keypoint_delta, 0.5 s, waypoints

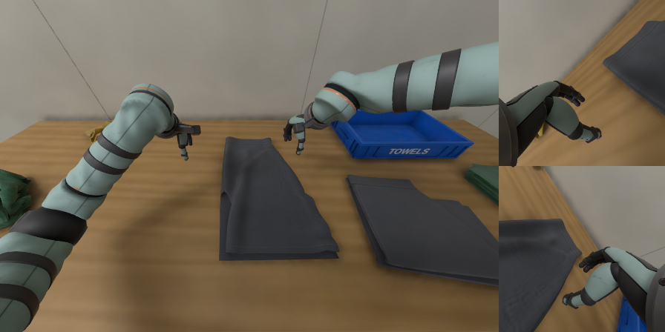R 130 304 400, 0 100 0, -29 0 96, 56, tips 13 5 104, 18 74 105, 4 74 105. L -191 322 399, 0 100 0, 13 0 -99, 56, tips 13 -5 104, 17 -73 105, 4 -74 105. Base. Head 0 28. Camera 435, 0 70 71, 100 0 0

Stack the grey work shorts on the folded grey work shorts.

R500500501501499496499499505t500500500i500500500m500501500 L500500502500499495499499504t500500500i500500500m500501500 B500500500
